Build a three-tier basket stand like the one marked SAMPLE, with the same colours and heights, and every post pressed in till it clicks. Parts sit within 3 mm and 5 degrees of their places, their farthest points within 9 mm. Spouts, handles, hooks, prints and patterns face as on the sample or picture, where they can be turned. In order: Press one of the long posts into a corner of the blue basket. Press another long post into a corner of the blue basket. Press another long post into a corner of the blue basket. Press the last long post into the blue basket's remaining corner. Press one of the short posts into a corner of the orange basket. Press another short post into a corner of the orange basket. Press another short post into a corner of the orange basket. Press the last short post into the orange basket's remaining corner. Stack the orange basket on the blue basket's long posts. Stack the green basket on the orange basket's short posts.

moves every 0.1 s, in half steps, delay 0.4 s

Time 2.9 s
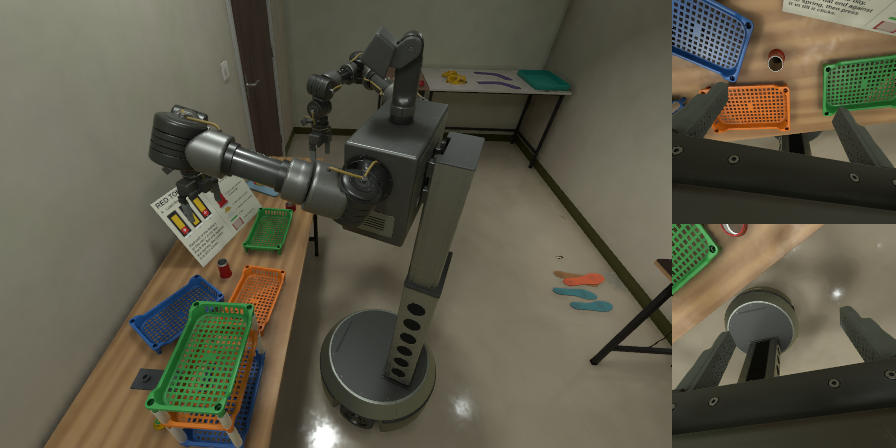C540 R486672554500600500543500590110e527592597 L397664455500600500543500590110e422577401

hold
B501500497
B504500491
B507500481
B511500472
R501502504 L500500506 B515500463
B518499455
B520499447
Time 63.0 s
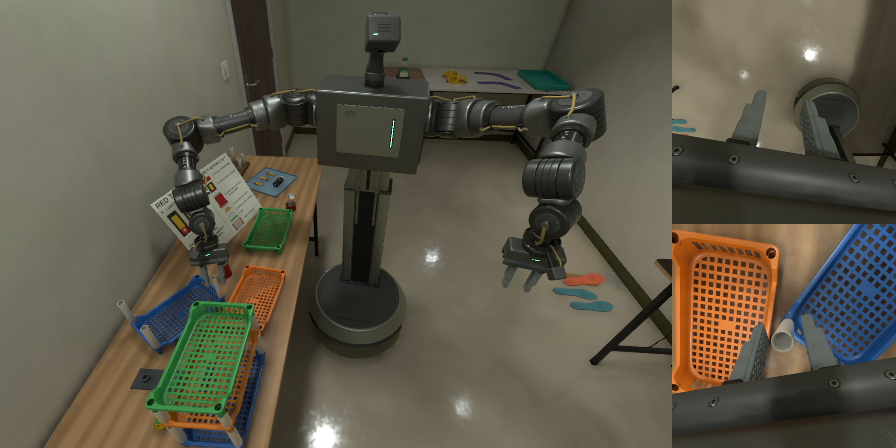C540 R406708417506594466402500480036e380616492 L610656373501600500405501530036e637572426

R578478519504528499500
R574484517504524499500e526484445
R558492514503518499500
R535496509500512500500
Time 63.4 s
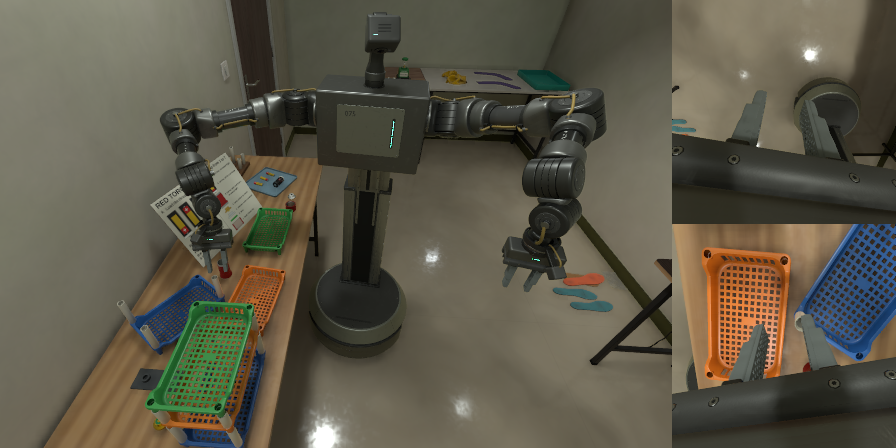C540 R413694418503594466401499489036e380611491 L610655373501600500405501530036e637572426

R517500505
hold
R500500500
hold
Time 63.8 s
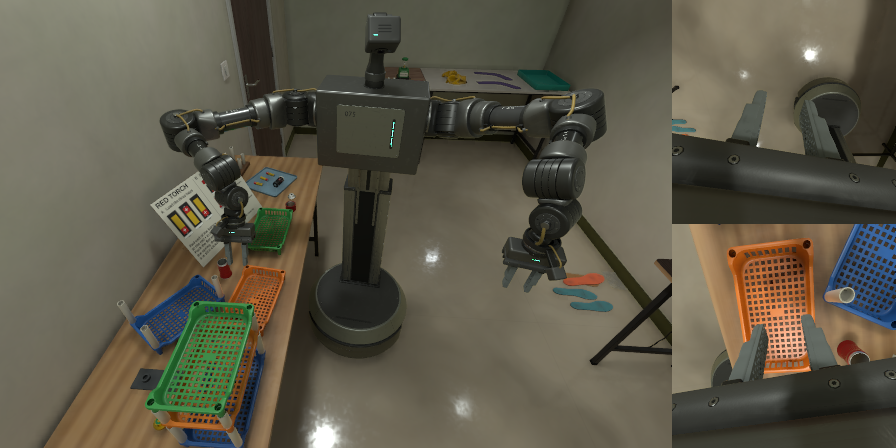C540 R427690422498595468400500506036e385608482 L611656373501600500405501530036e637573426

hold
hold
B500500499
B495500493
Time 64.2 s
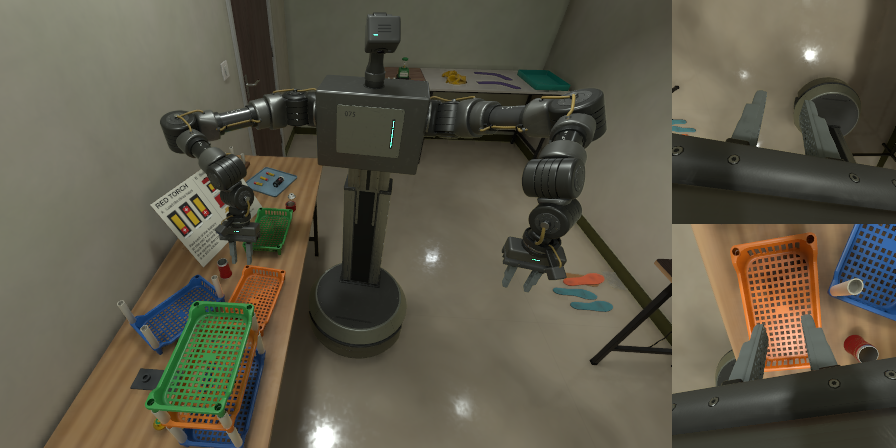C540 R429690422497595468400500509036e386608480 L610655373501600500405501530036e637573426

B487500481
R498498506 B478501467
L496494507 B470501454
B462502445
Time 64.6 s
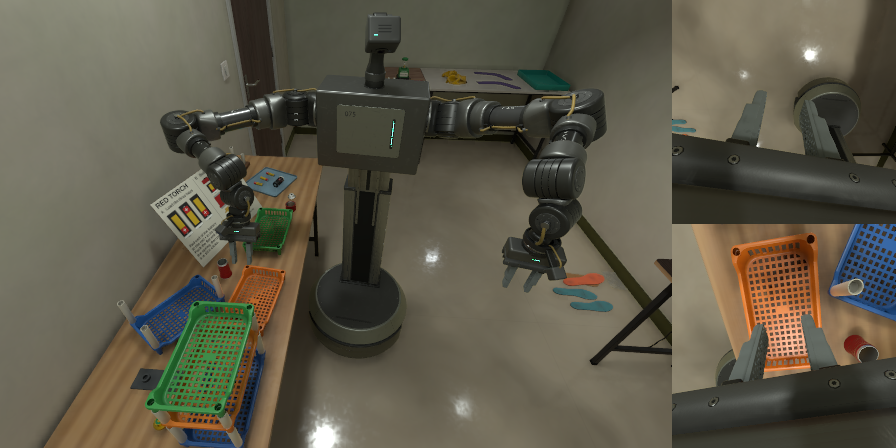C540 R429690422497595468400500509036e386608480 L610656373501600500405501530036e637573426

R498498506 L496496505 B456503436
B452503431
B450503429
L502500501 B449503427
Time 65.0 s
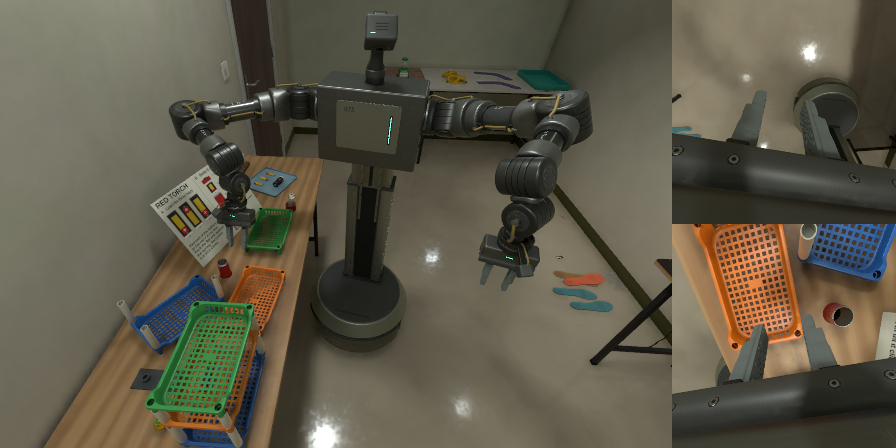C540 R420690445493595469402500519036e383608502 L594656376501600500409500540036e629573426

B450503428
R500500500 B452503431
B457503437
R501500498 B463502447
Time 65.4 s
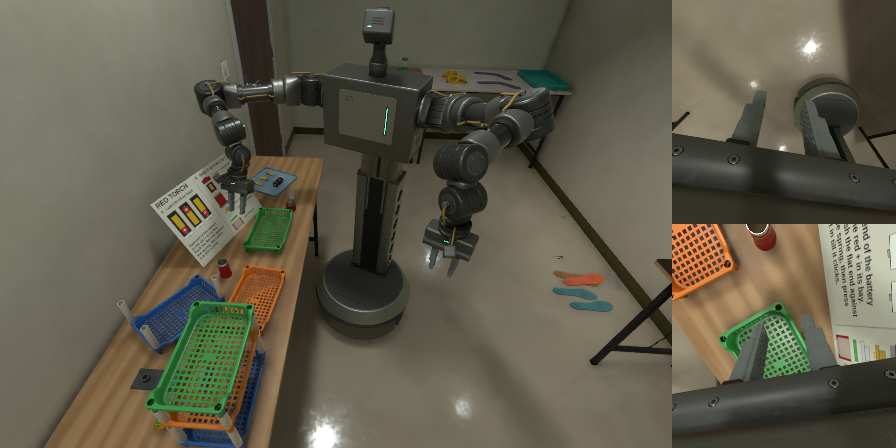C540 R410690493487595471408500540036e386608555 L565656387501600500419501559036e610573429

L504502495 B471502460
R502500492 B479501472
R501502492 L502506492 B488501484
R499502491 L502504494
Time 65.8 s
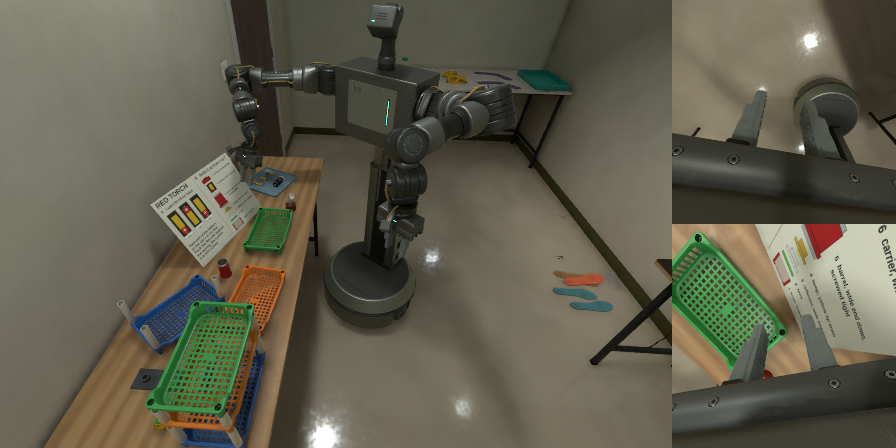C540 R410690539481595474419500558036e400608606 L540655405501600499433501574036e592573435

hold
hold
hold
hold
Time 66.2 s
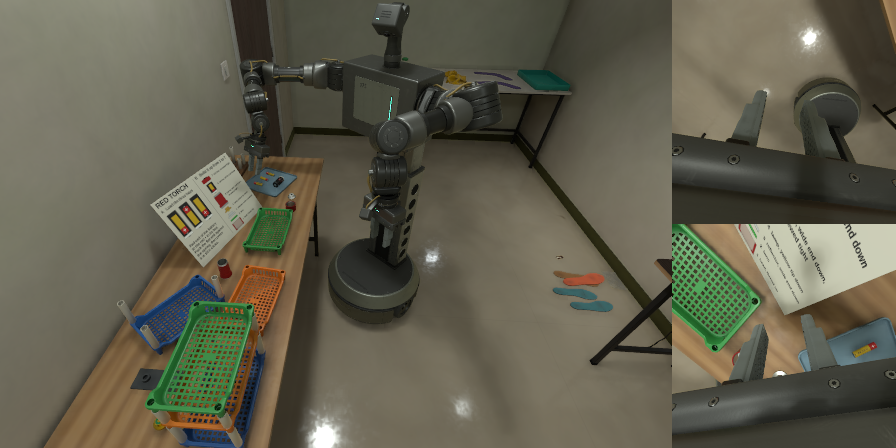C540 R413689556479595475423500564036e410608628 L533655412501600499439501579036e585573440

hold
hold
hold
R493502510500504500500
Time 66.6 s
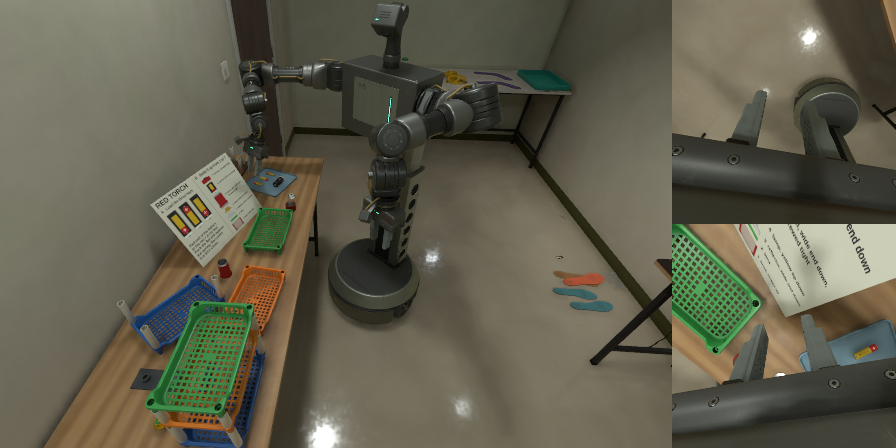C540 R412690555479595476423500564036e410608627 L533656411501600500439501579036e586573440

R485504529500510500500
R472508554501518498500
R461512576503526499500
R451514589503532497500
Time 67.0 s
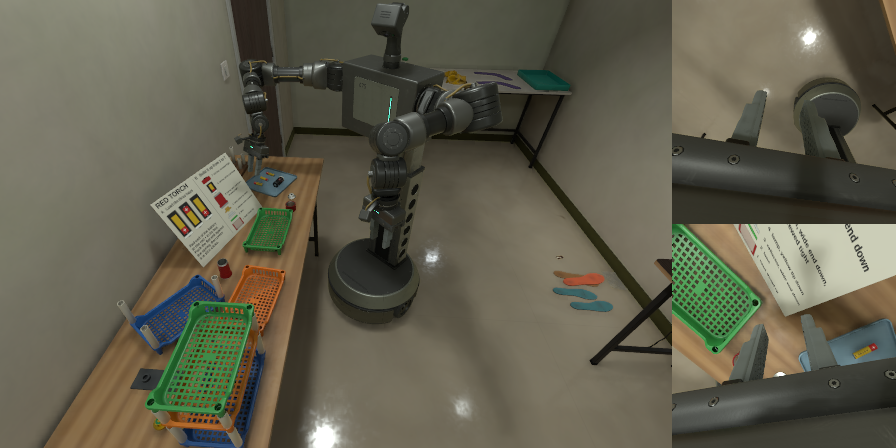C540 R412690555479595476423500564036e410608627 L533656411501600500439501579036e585573440

R447514594503534497500
R447514594501534496500
R448516597501534498500e523498572
R448516599503534499500
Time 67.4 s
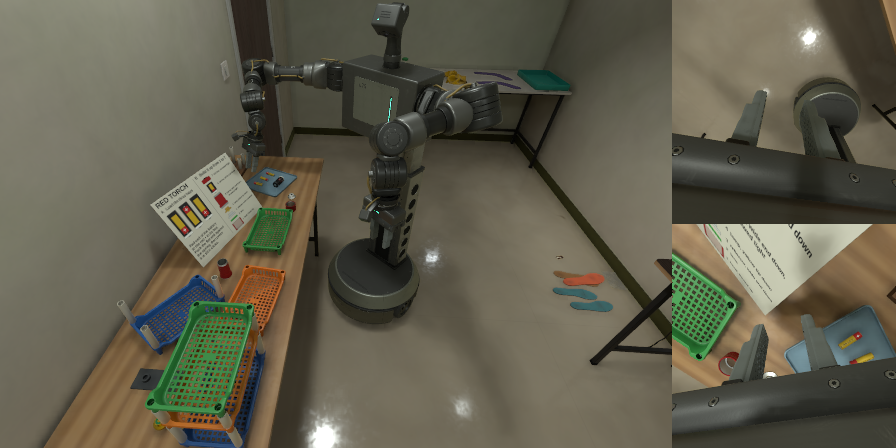C540 R406692567477595480433500575036e411609636 L533656411501600500439501579036e585573440

R448514597503534497500
R448514597501534496500
R448516597501534498500
R448516597501534498500
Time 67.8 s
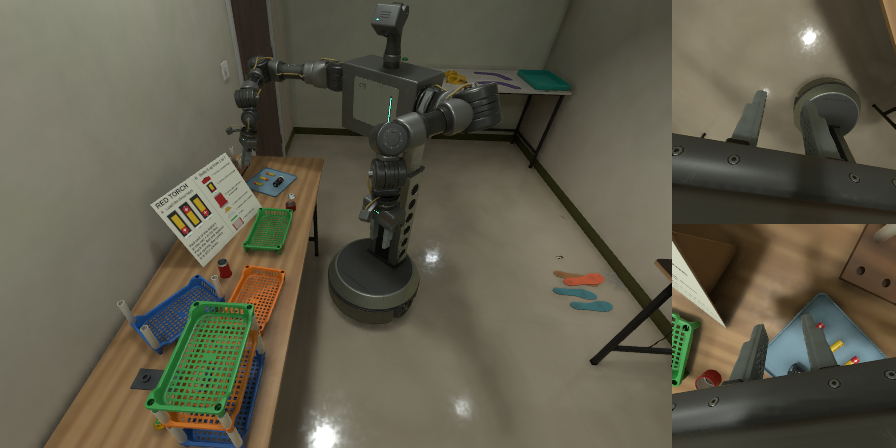C540 R395695587475596487454500589036e415610652 L533656411501600500439501579036e585573440

R449514595501534496500
R449514595501534496500
R449514595501534498500
R451516596501534498500
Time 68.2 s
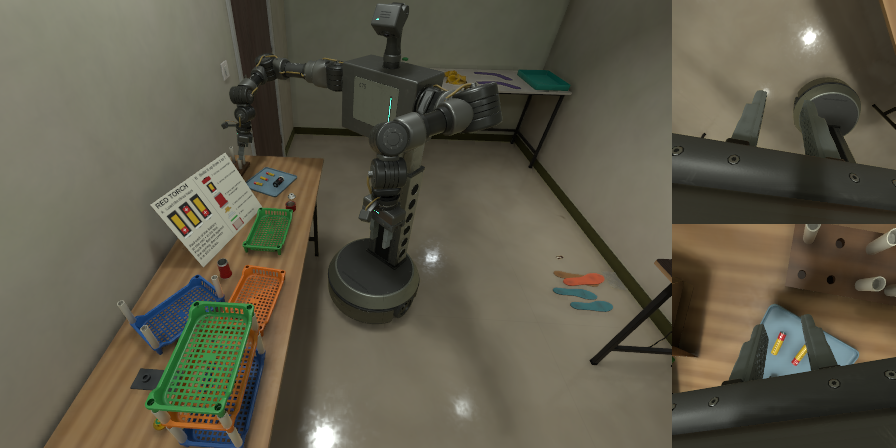C540 R384698607475597494477500597036e420610664 L533656411501600500439501579036e585573440

R451514596501534498500
R453514590501532496500
R457512581501528498500
R467510559501522498500
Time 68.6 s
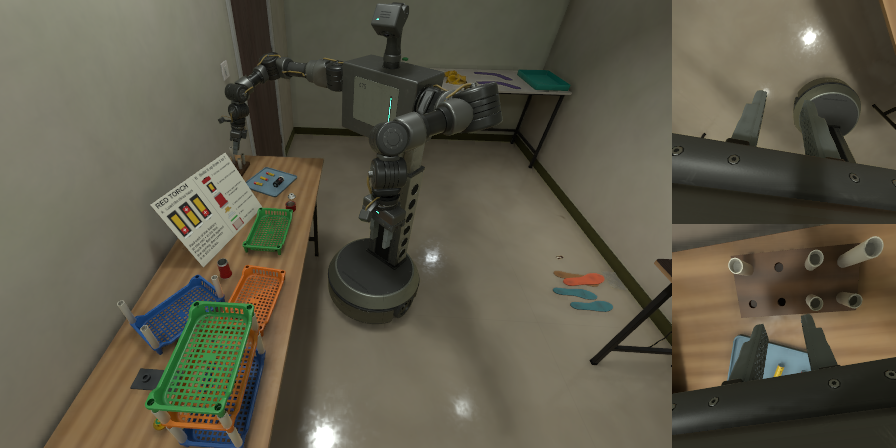C540 R374701627477597500501500600036e424611671 L533656411501600500439501579036e585573440

R479506540500514500500
R490502518500506500500
hold
R500498500
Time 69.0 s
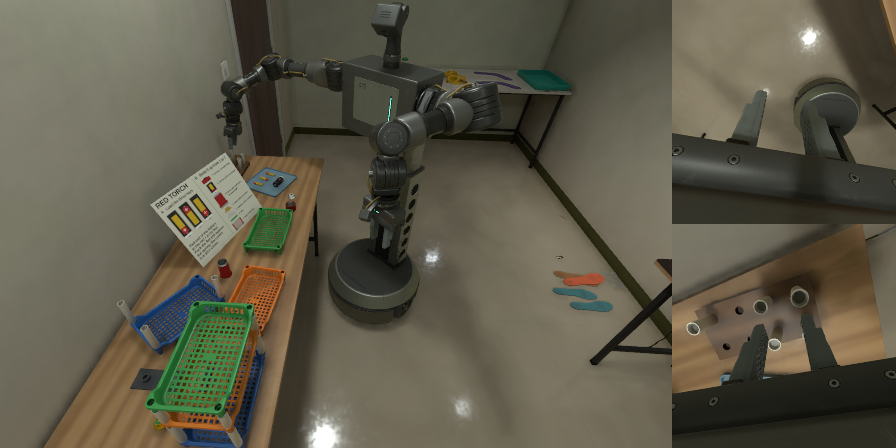C540 R364704645480598505523500597036e425612672 L533656411501600500439501579036e585573440

hold
hold
R497514501
R495528503e495502490
R490548505e488506477
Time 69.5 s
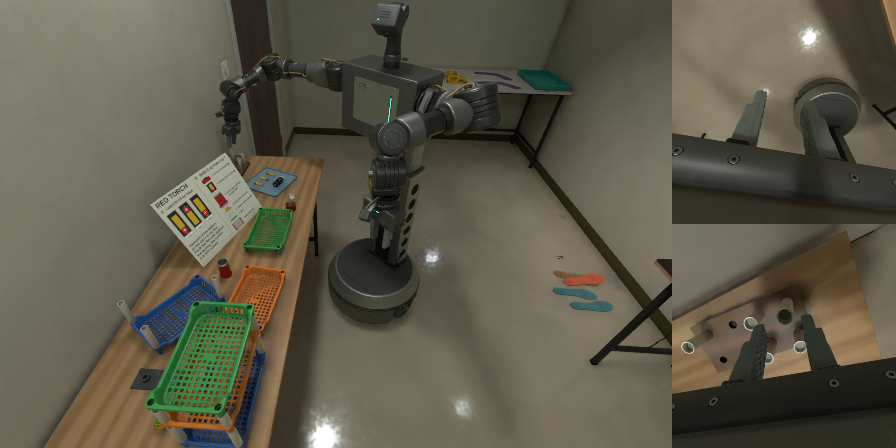C540 R362705649480598506527500596036e425612672 L533656411501600500439501579036e585573440

R486558504e488520473
R488556505499500502500e490522478
R492540504
R497518503
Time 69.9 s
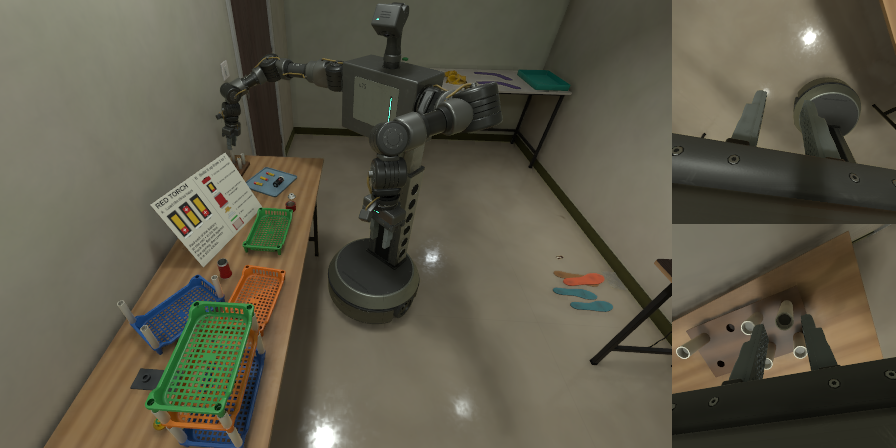C540 R362709650480598506527500596036e424613670 L533656411501600500439501579036e585573440

hold
hold
R500500500500500500464
hold
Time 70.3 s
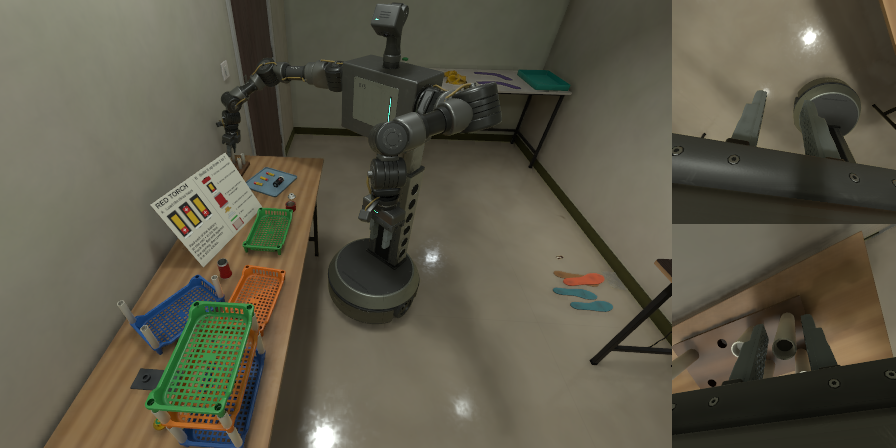C540 R359719650480598506527500596036e422616666 L533656411501600500439501579036e585573440

hold
hold
hold
hold
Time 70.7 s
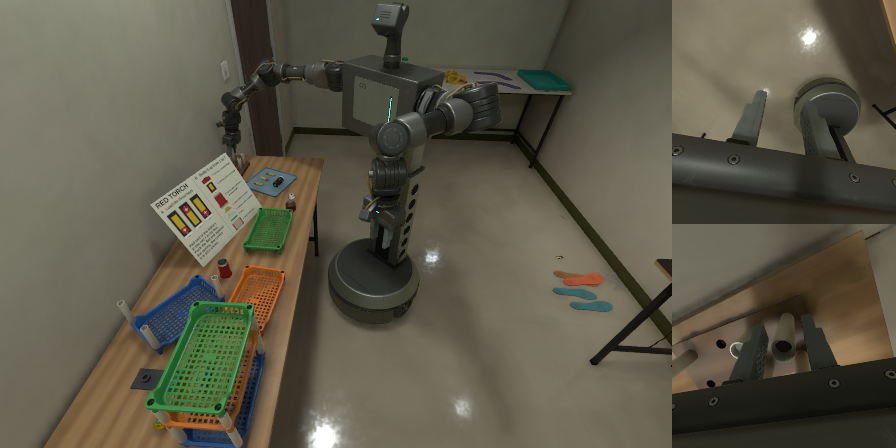C540 R359719650479598505527500596036e421617665 L533656411501600500439501579036e585573440

R500496500
R500484500
R500468500
R501444498500496500500
R504422493500488500500
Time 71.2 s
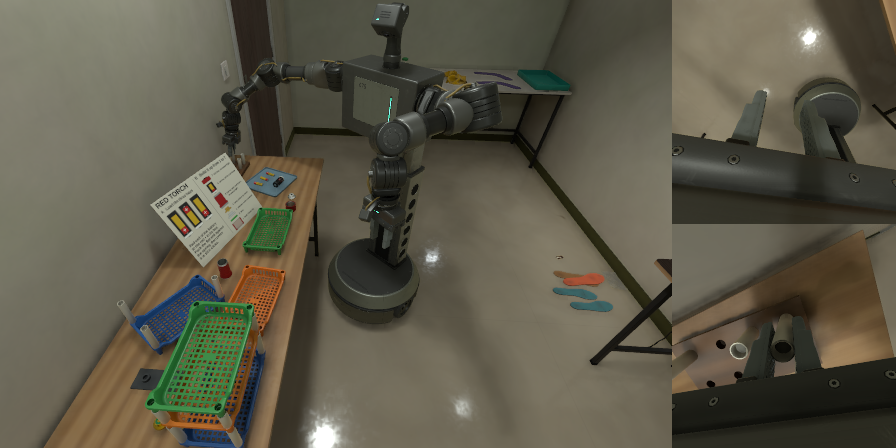C540 R359719650480598505527500596018e421617665 L533656411501600500439501579036e585573440

R510410476500480500500
R518408455500472500500
R526426431501468498500
R535448410501468498500
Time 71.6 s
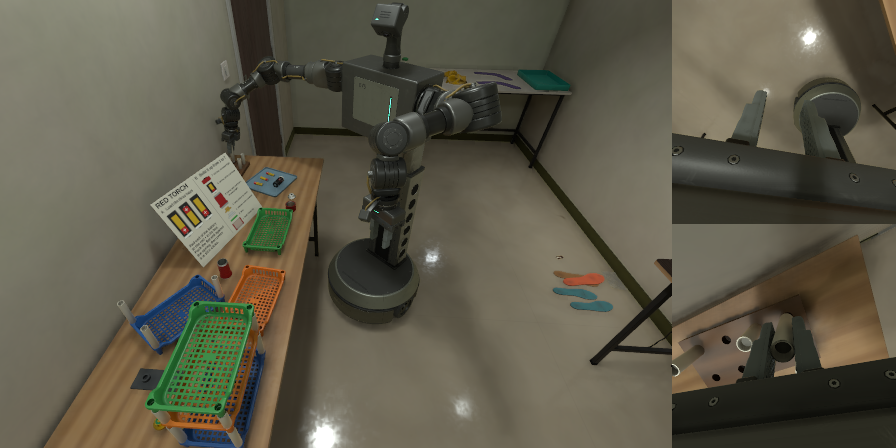C540 R359713650479598505526500597018e423614668 L533656411501600500439501579036e585573440

R539474397501470498500
R541490391500472500500
R544498394500474500500e478494464
R552502397500476500500e477494461
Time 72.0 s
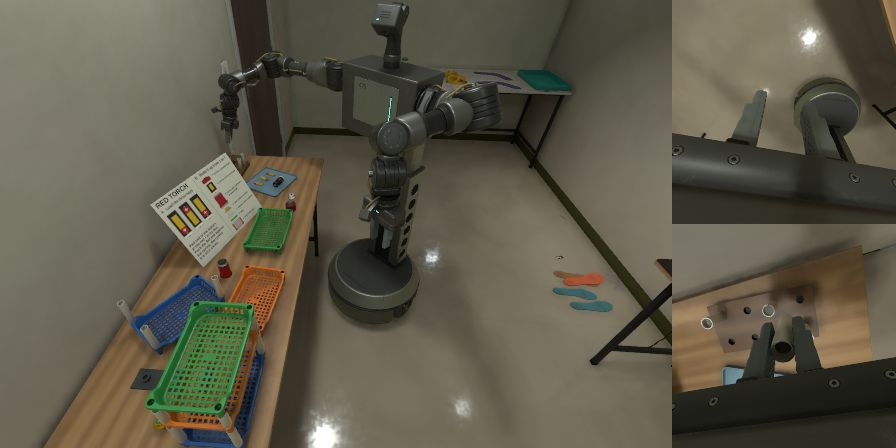C540 R363695642478598501508500600018e425609673 L533655411501600500439501579036e585573440

R559506401498478499500e475496459
R566510405498478499500
R570510411501480498500
R575514415501478498500
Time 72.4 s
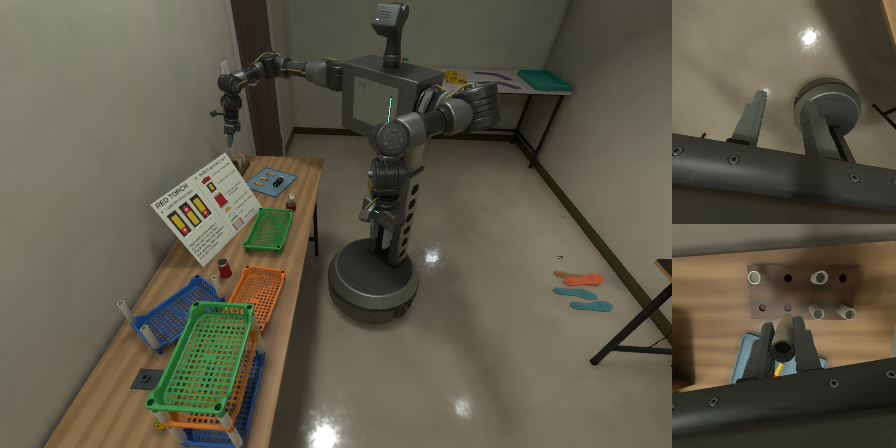C540 R371691620479598498488500599018e422608667 L533656411501600500439501579036e585572440

R579516418500474500500
R582516421500470500500
R586516422498470499500e482506444
R588518427499470497500e483504434
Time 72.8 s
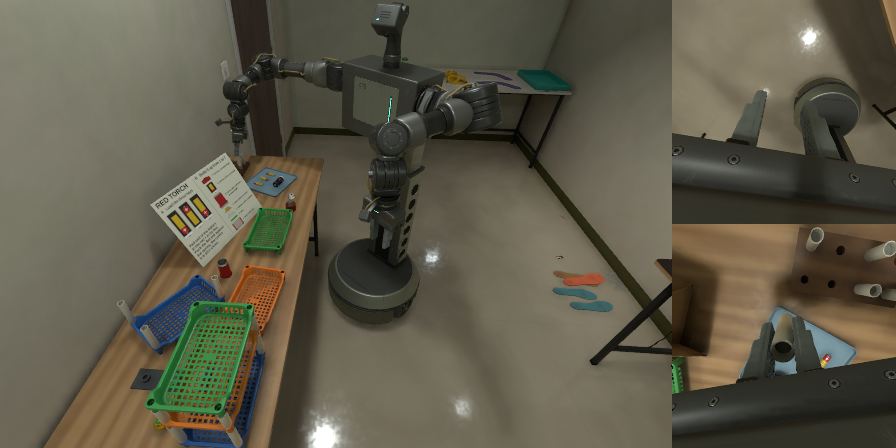C540 R384693600479598494472500596018e417608658 L533656411501600500439501579036e585573440

R589520430501472498500
R589520432500472500500
R588518436500474500500
R583520443500478500500
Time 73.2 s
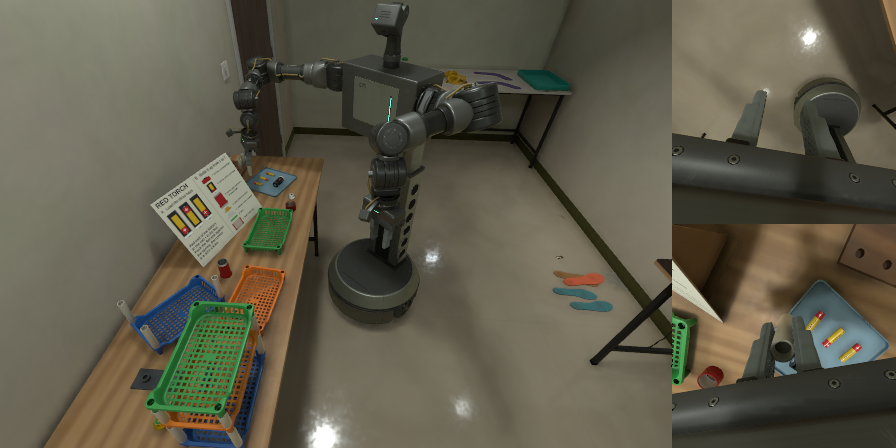C540 R401697583481598490454500589018e413610647 L533655411501600500439501579036e585572439

R561514459500484500500
R542510473500488500500
R519504487
hold
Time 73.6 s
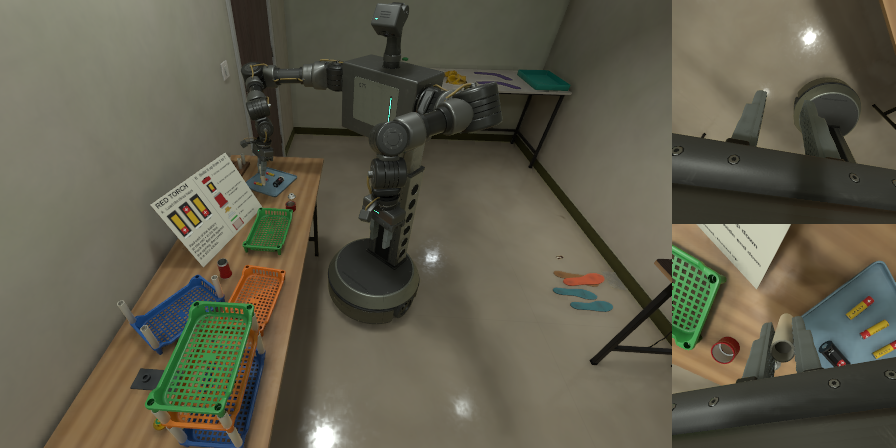C540 R419701569483598487437499578018e410613631 L533656411501600500439501579036e585573440

R499500502499500497500
hold
R500500500500500500500
B502500503
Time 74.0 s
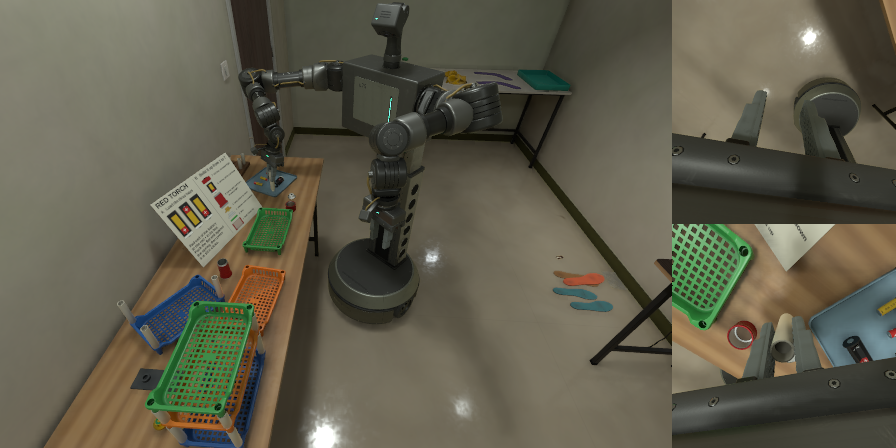C540 R429703562484598486430499572018e410616621 L533656411501600500439501579036e585573440

B510500513
B522500526
L501506492 B533501534
R499502489 L499508489 B541501541
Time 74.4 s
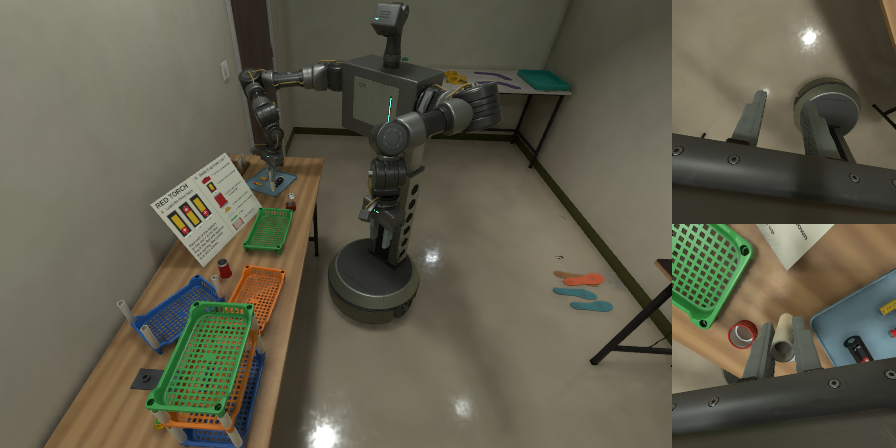C540 R429703562485598485430500572018e410616621 L533656411501600500439501579036e585573440

B548501550
L501500498 B553501557
B556502564
B555502565
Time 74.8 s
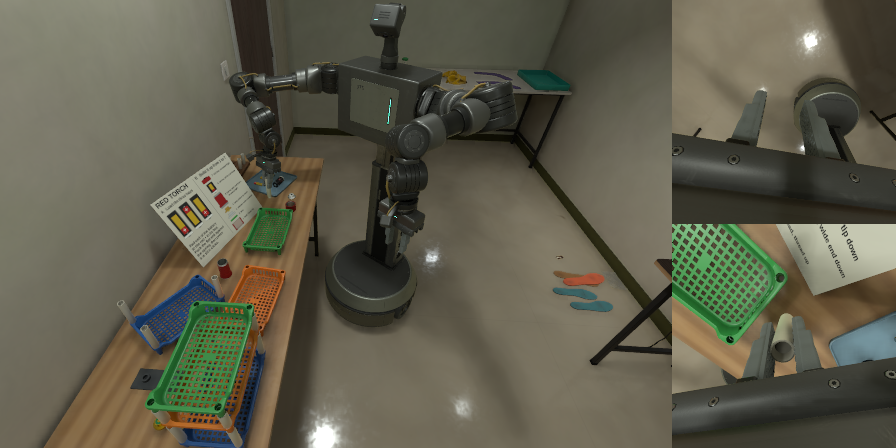C540 R426703543486598484424500565018e401616599 L545655403500600499431501573036e594573436

B552501563
R502498501 B548501559
B541501553
B533500542
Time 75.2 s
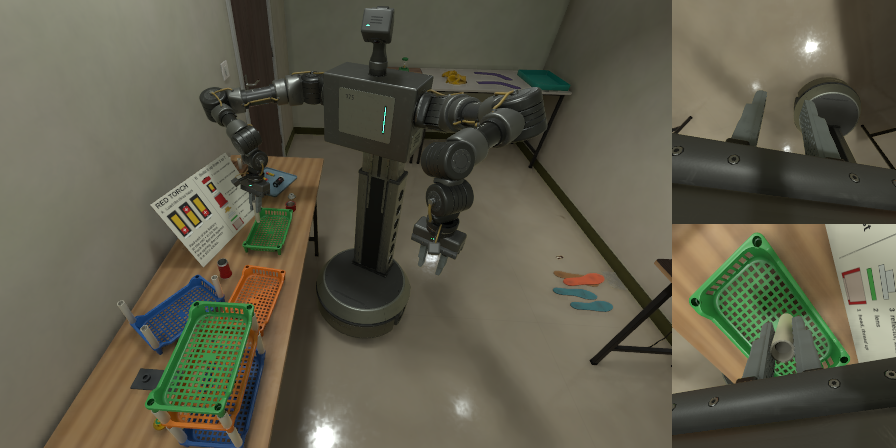C540 R422703499490598482413500549018e387616550 L565655385501600500419501558036e608573427

B522499528
L498496506 B511499515
R498498508 L494496506
R497498510 L496494507
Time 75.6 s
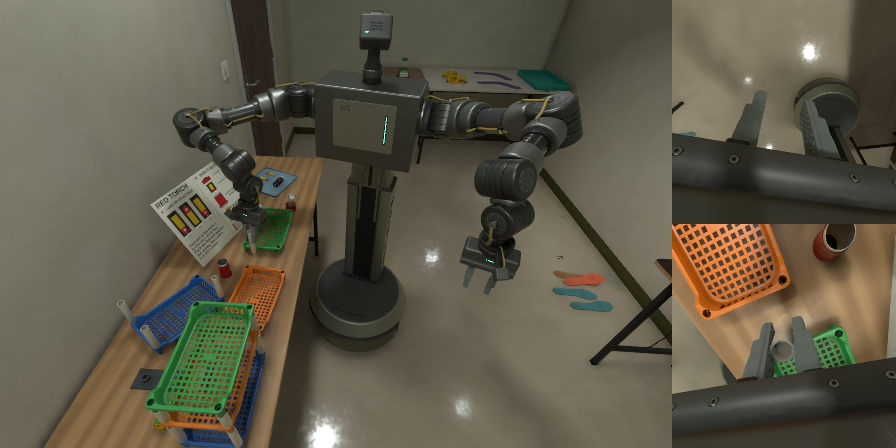C540 R427703457493598480405500532018e383616501 L589656371501600500409500542036e623573421

hold
hold
hold
hold
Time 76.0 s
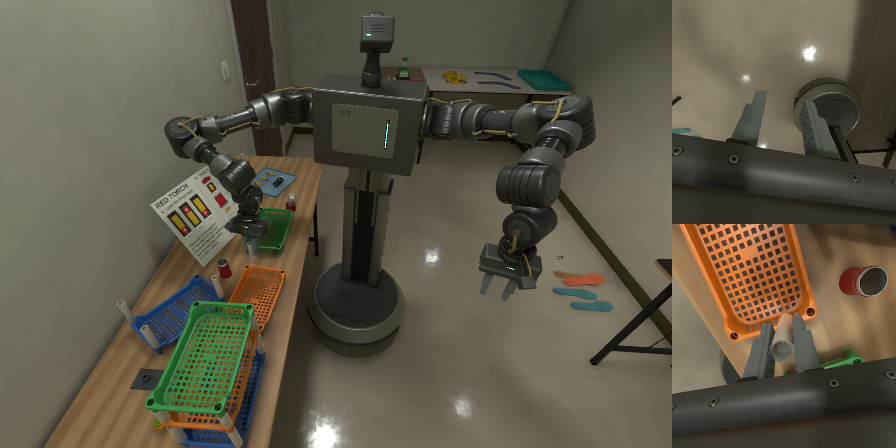C540 R429703446494598480404500527018e383616488 L595656368501600500407500538036e627573419

hold
hold
hold
hold
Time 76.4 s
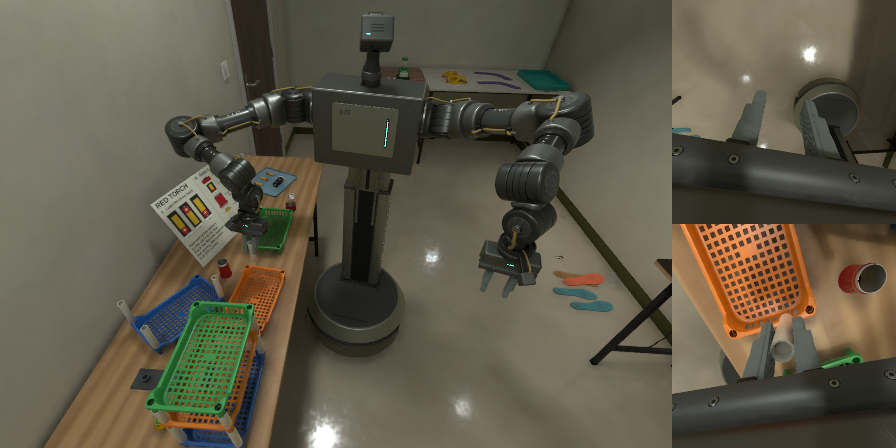C540 R430703447494598480404500527018e384616488 L596656369501600500407501537036e627573420

R494490498e497480501 B500500500
R484478497e494464506
R462466494
R440460491
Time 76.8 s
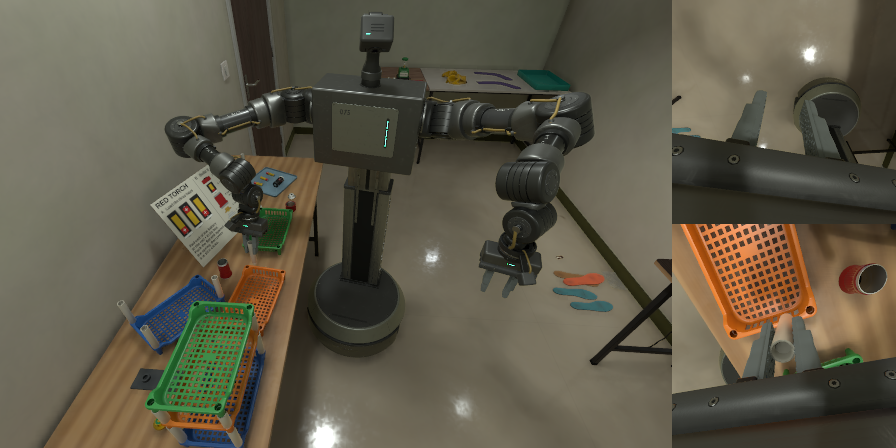C540 R430703447494598480404500527018e384616488 L596655369501600500407501537036e627573420

R417458484
R405466482
R403478482
R401490481
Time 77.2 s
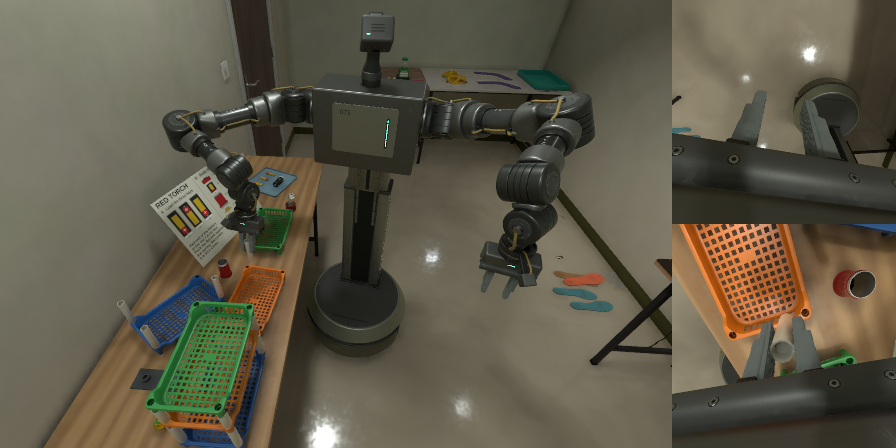C540 R426699446494598480404500526018e382611490 L596656369501600500407501537036e627573420

R401508481e490498532
R403522482
R411532484
R423536486
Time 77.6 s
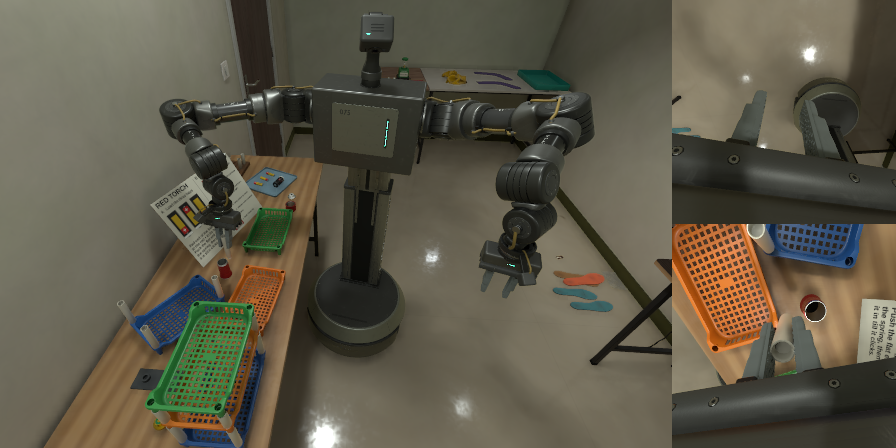C540 R408692443495598480404500527018e376607502 L596655369501600500407501537036e627573420

R445530489
R464520493
R484510497
hold
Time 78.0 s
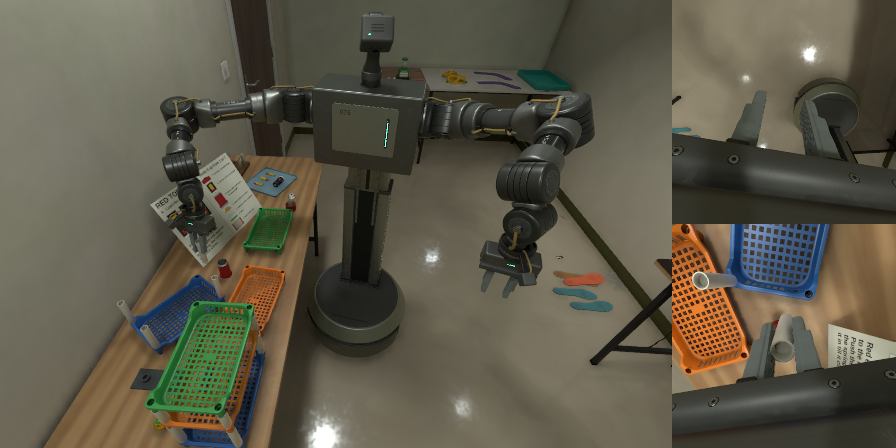C540 R388696439495598480404500527018e375608508 L596656369501600500407501537036e627573420

hold
hold
R500512500
R500526500
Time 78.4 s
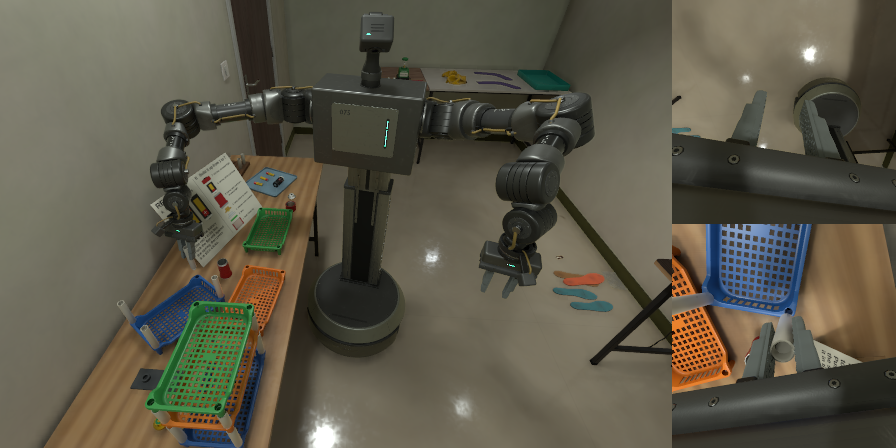C540 R379701437494598480404500527018e375610508 L596656369501600500407501537036e627573420

R501538503
R500542500
R499536502
R500526500501500498500
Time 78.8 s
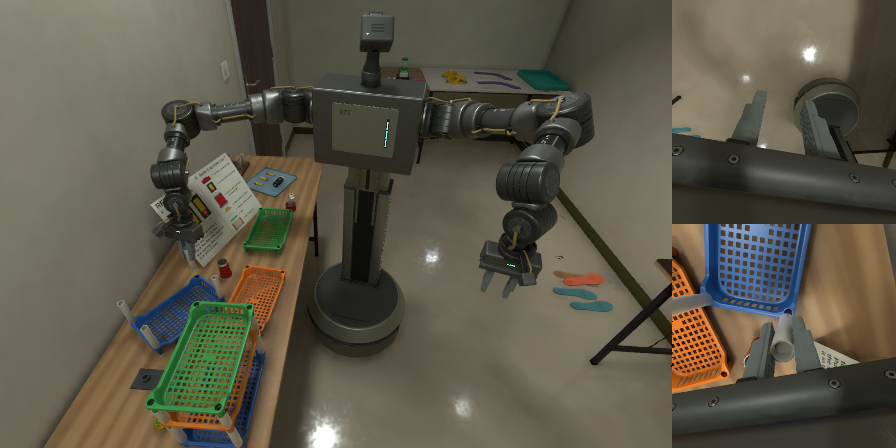C540 R379702438494598480404500527018e375611507 L596656369501600500407501537036e627573420

R500518500
R500516500
R502518501
R500518500
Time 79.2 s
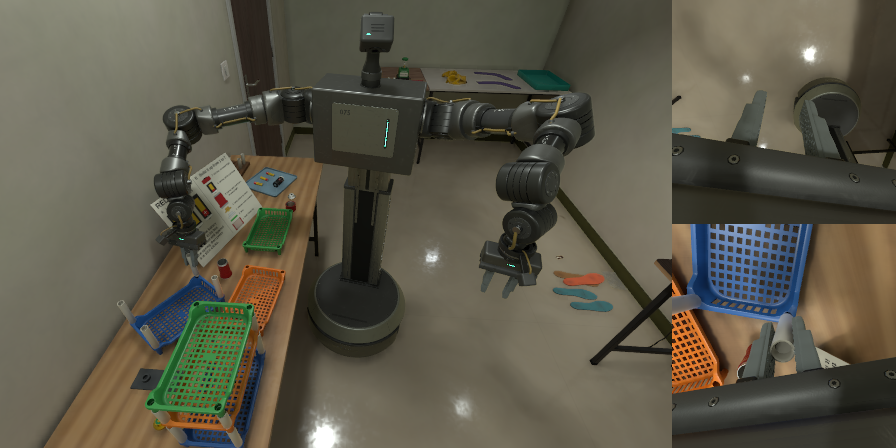C540 R379710438494598480404500527018e376614506 L596656369501600500407501537036e627573420

R500520500
R498528499
hold
R498530499
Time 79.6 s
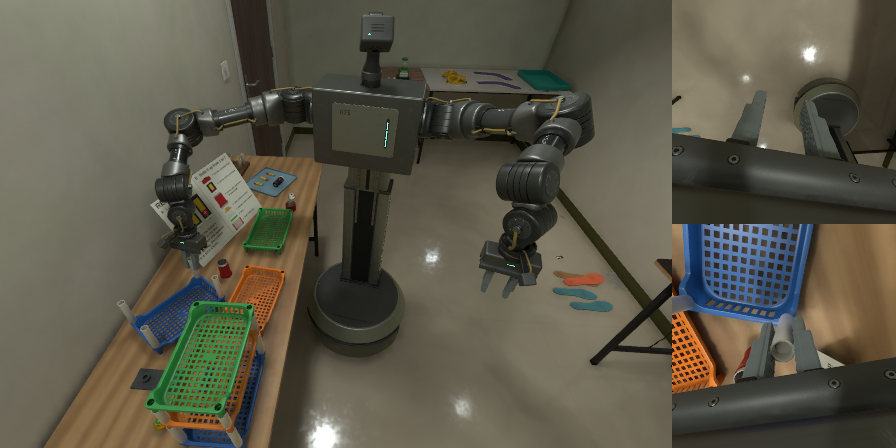C540 R379713438495598480404500527018e376616505 L596656369501600500407501537036e627573420

hold
hold
hold
R499516502
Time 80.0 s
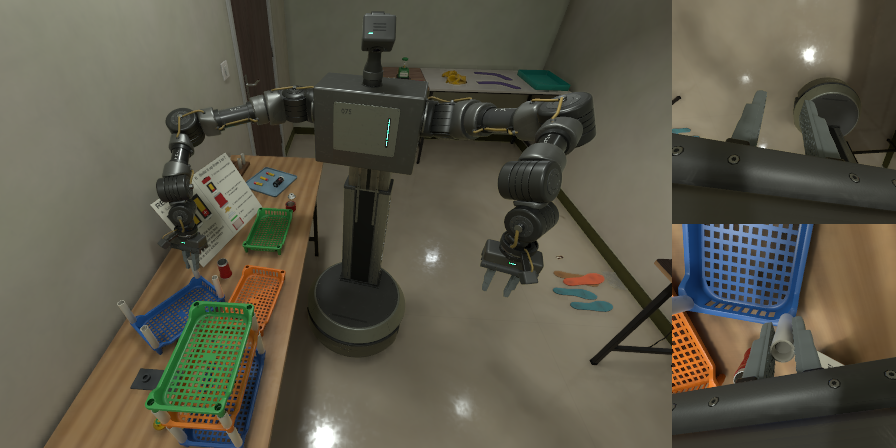C540 R379713438494598480404500527018e376617505 L597655370500600500407500537036e627573420

R501504503500500500518
R501502503
R501500503
hold
R502494501
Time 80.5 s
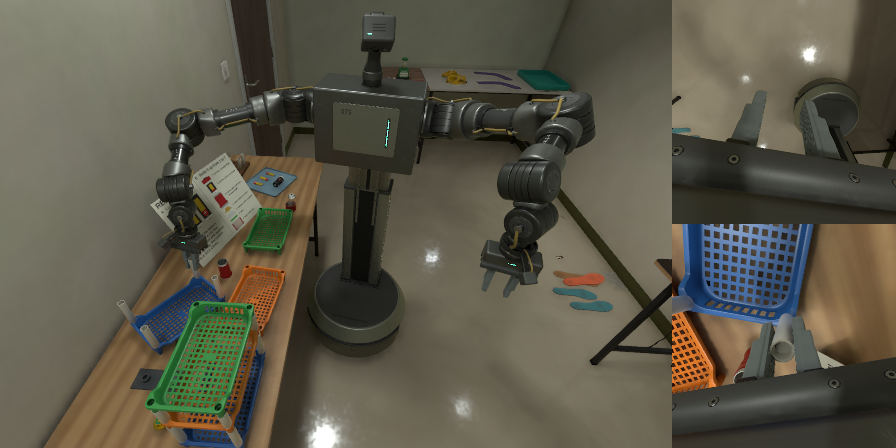C540 R379713438494598480404500527018e376617505 L596656369500600500407500537036e627573420

R500484500
R498468499
R498444499500502500500
R500420500500504500500
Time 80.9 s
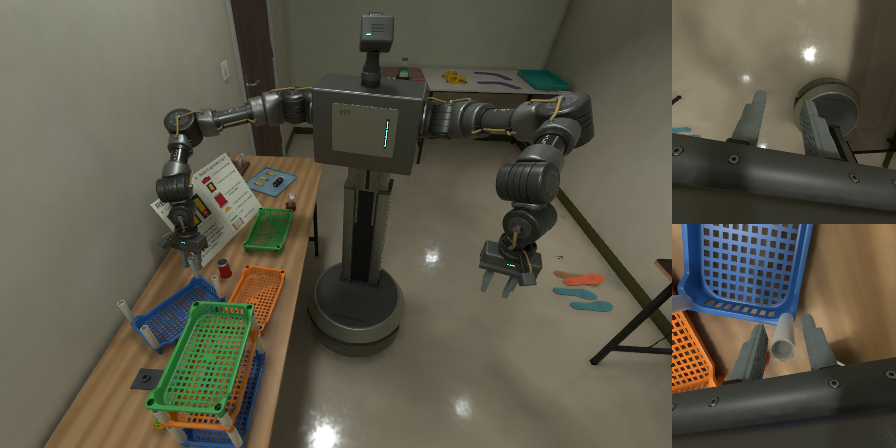C540 R380713438494598480404500527036e376617506 L596655369501600500407501537036e627573420

R502402501500512500500
R500394500500520500500e498450506 Le500500500
R498390499502528501500e500444500
R498390499503530499500e503436497
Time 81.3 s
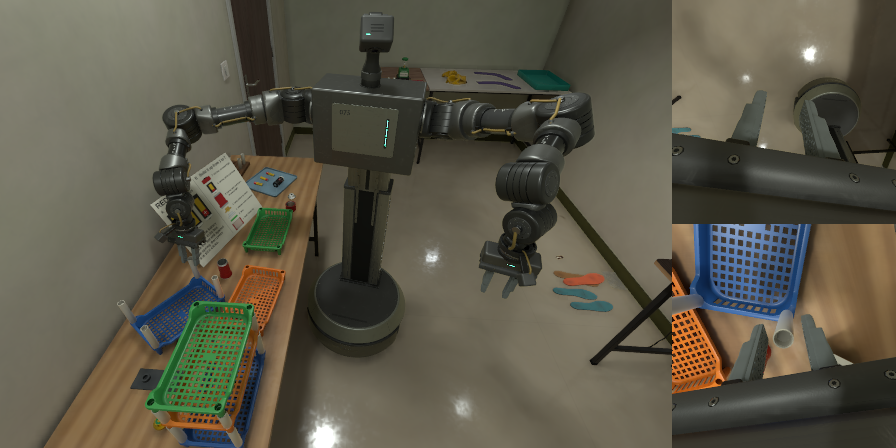C540 R379705438494598480404500528036e375614507 L596656369501600500407501537036e627573420

R498398499503530499500e509426490
R498408499502526501500e511424493
R499430502502516501500e509442497
R500454500500506500500e508454501
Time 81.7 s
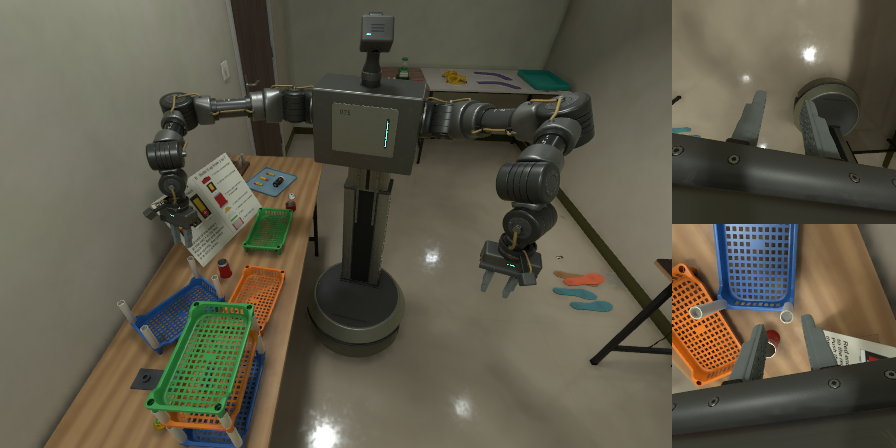C540 R379683438491598481409500542036e374604509 L596656369501600500407501537036e627573420

R499478502500502500500e504478499
Re503492499
hold
hold
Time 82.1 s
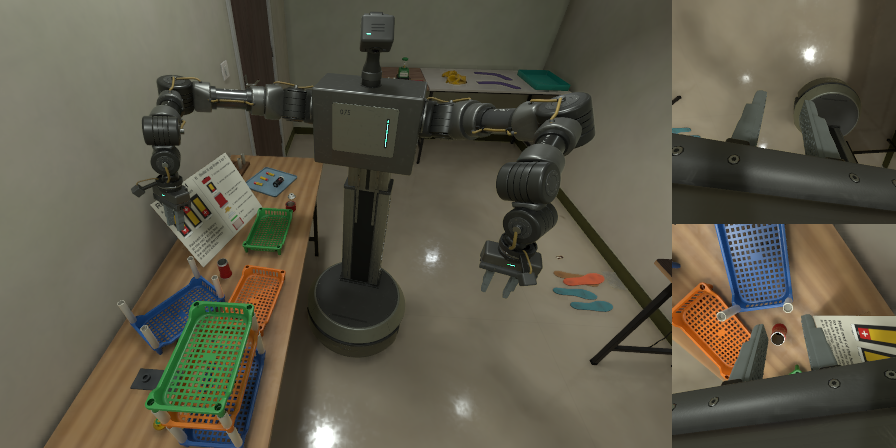C540 R379666438489598483417500555036e376590508 L596656369501600500407501537036e627572420

hold
B497500497
R500500500 B489500486
B477501471
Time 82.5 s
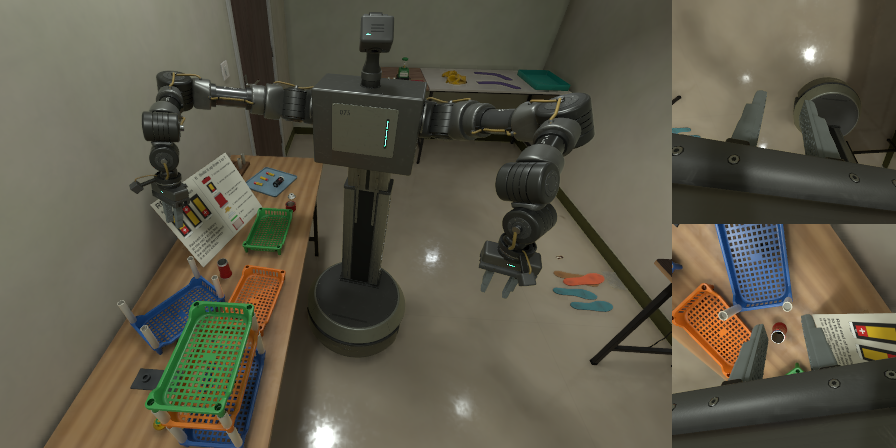C540 R379664438489598483417500556036e377587508 L596656369501600500407501537036e627573420

R497498510 L498494508 B465501456
B456502445
R498496514 L496492511 B449503436
B444504431
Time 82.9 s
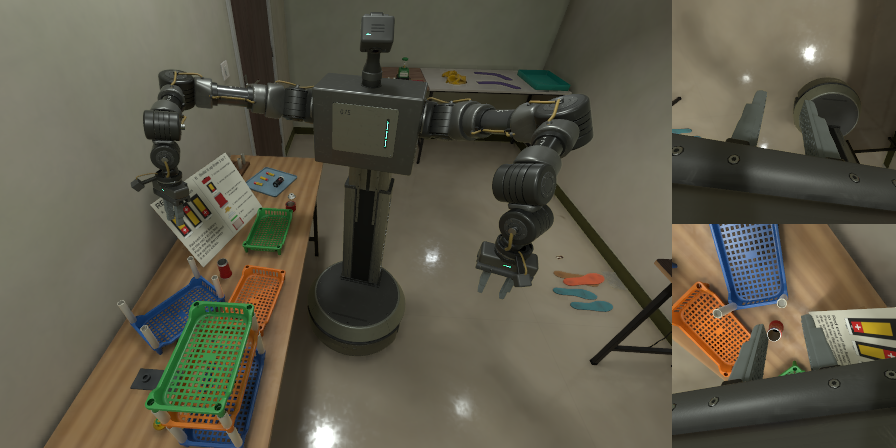C540 R378664444488598484418499558036e377587512 L593656369501600501408500540036e626573421

R504498501 B442504430
B443504432
B445503435
B452503442
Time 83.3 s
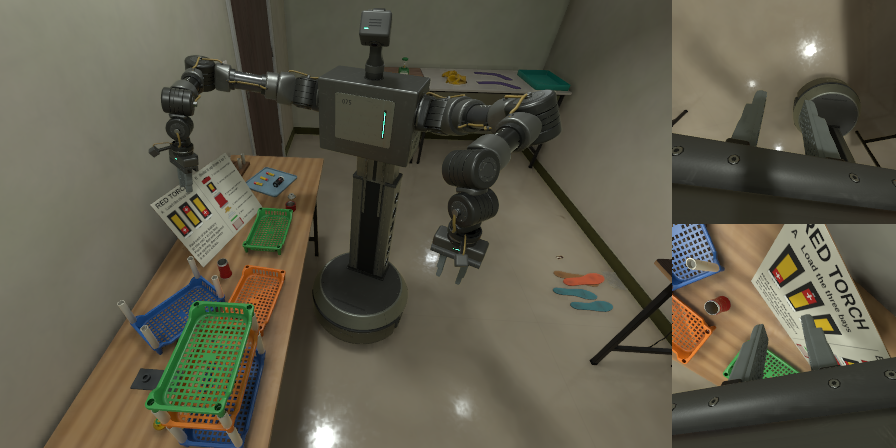C540 R370664494485598486430500571036e381587556 L568655382501600500417501556036e612573425

B460502451
B470502464
R497502489 L499506491 B481501479
L501506490 B493501493
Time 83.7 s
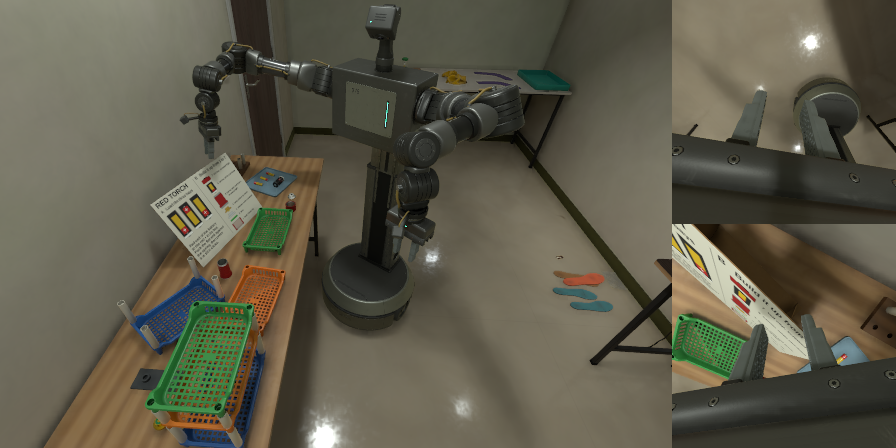C540 R374664552483598489446500584036e398588611 L545655401501600500430501571036e596573434

R498502487 L503506490
hold
hold
hold
